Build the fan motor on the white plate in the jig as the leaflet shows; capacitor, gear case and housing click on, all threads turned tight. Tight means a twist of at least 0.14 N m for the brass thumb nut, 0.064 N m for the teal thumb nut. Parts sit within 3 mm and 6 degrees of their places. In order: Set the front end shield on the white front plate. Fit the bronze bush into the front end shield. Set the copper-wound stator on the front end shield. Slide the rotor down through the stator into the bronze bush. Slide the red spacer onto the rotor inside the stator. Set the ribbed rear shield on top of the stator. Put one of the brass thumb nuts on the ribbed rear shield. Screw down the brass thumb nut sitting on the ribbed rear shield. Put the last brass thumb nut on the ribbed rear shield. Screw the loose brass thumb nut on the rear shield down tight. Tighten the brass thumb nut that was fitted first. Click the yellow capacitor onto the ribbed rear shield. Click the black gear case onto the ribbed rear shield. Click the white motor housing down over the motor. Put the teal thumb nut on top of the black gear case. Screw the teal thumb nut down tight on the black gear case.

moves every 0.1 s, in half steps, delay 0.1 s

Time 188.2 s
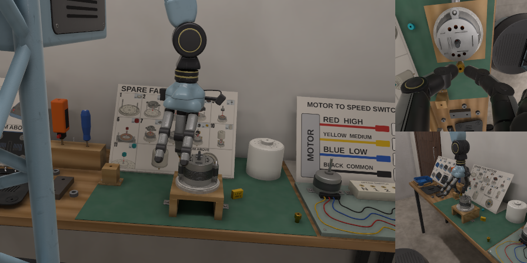C519 R498584462500600500501500400009t500483676i530625657m500515678r470625657e465405448

R500500500501420502500
R500500500500428500500
R500500500498418501500
R500500500500402503500
R500500500501422502500
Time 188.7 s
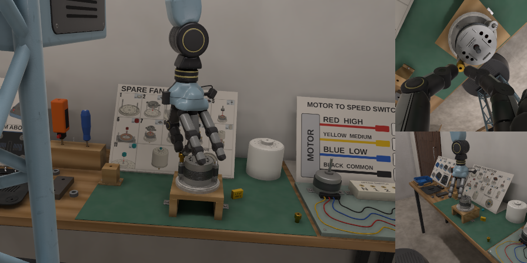C519 R498584462500600499572500431009t500483676i530625657m500515678r470625657e474404444

R503500500501466502500
R500498500500494500500
hold
R500500500t500501500m500499500
R500506500t500502499i500499500m500496499
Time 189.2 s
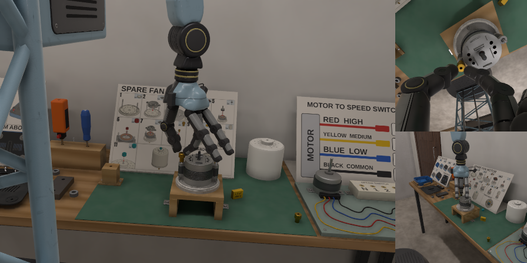C519 R499584462500600500582500443008t500483676i530625657m500515678r470625657e476403444

R498514501t500501500i500500499m500499500
R498514501500518500500t500502499i500500501m500496498
R498512501500540500500t500504499i500498502m500493498r500496503
R497510500500554500500m500492498r500495505
R499508498500558500500i500495504r500494505
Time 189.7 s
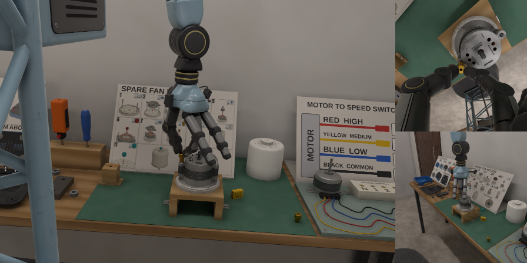C519 R499585462500600500566500425006t500485675i530623658m500514677r470622660e474404445

R499508498499558498500i500495504r500494505
R497508500499558498500i500495504r500496503
R497508500500558500500i500496503r500497502
R499508498500558500500i500496503r500498501
R499508498498558501500r500498501
